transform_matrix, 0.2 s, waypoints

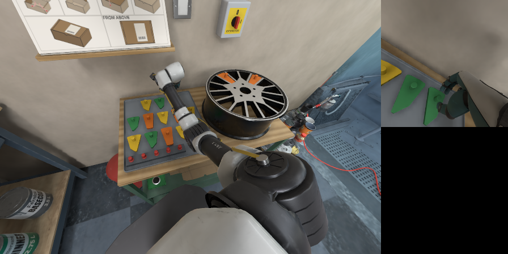R 647 -395 865, 0 0 -100, 88 -47 0, 26, tips 15 26 124, 23 67 125, 6 68 125, -9 40 66, -21 39 59. Base. Head -40 49. Camera 95 -54 1371, 44 -42 -80, -63 -77 5
matrix: 0.466 0.885 -0.002 0.647 0.885 -0.466 0.000 -0.395 -0.001 -0.002 -1.000 0.865; gripper: 0.026; thumb: 0.015 0.026 0.124; index: 0.023 0.067 0.125; middle: 0.006 0.068 0.125; ring: -0.009 0.040 0.066; little: -0.021 0.039 0.059
base: 0.000 0.000 0.000
head: -0.690 0.851

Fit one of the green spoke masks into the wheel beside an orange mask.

matrix: 0.466 0.885 -0.002 0.648 0.885 -0.466 0.000 -0.396 -0.001 -0.002 -1.000 0.865; index: 0.024 0.068 0.125; middle: 0.006 0.067 0.125; ring: -0.010 0.040 0.065
head: -0.689 0.851
